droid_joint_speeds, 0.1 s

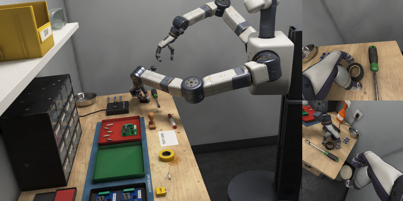R joints -41 141 49 102 102 -47 38, 588 -166 193, 0 0 -100, 95 31 0, 54, tips 15 12 124, 21 81 126, 4 81 125, -12 82 122, -27 84 109. L joints 77 16 -68 51 94 -63 -11, 699 25 23, -22 -22 -95, -71 70 0, 78, tips 15 0 125, 24 -94 126, 6 -93 125, -10 -40 66, -21 -39 60. Torso joints 643. Base. Camera 296 1545 684, 21 -89 -40, -98 -19 -9

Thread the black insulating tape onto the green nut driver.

[0.00, 0.00, 0.00, 0.00, 0.00, 0.00, 0.00, 0.43, 0.000, 0.000, 0.000, 0.000, 0.000, 0.000, 0.000, 0.000, 0.000, 0.000, 0.000, 0.000, 0.000, 0.000, 0.000, 0.00, 0.00, 0.00, 0.00, 0.00, 0.00, 0.00, 0.19, 0.000, 0.000, 0.000, 0.000, 0.000, 0.000, 0.000, 0.000, 0.000, 0.000, 0.000, 0.000, 0.000, 0.000, 0.000, 0.000, 0.000, 0.000, 0.00]
